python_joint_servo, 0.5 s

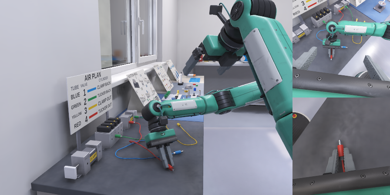R joints 70 -10 -66 44 -89 91 -86, 616 191 16, -40 40 -82, 70 71 0, 13. L joints 64 59 -19 125 -84 88 9, 498 251 364, 50 -57 -65, -77 -63 -4, 110. Torso joints 485. Camera 451 945 430, 30 -93 -21, -95 -31 -1
right.servo_j([1.225, -0.180, -1.158, 0.761, -1.548, 1.581, -1.493])
right.gripper.move(0.013)
left.servo_j([1.119, 1.024, -0.338, 2.176, -1.463, 1.542, 0.150])
left.gripper.move(0.110)
torso.move(0.485)

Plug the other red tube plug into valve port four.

right.servo_j([1.239, -0.021, -1.075, 1.027, -1.598, 1.510, -1.066])
right.gripper.move(0.000)
left.servo_j([1.119, 1.024, -0.338, 2.178, -1.464, 1.542, 0.151])
